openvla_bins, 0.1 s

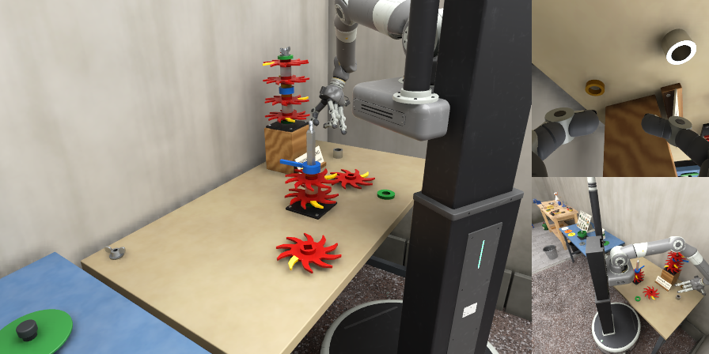R 230 -215 1643, -36 93 9, 48 27 -84, 44, tips 0 -35 158, 30 119 162, 0 33 160, -30 125 157. Base. Camera 601, -6 -91 -41

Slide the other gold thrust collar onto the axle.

115 134 135 128 123 126 74 128 128 128 128 128 128 128 128 128 128 128 128 128 128 128
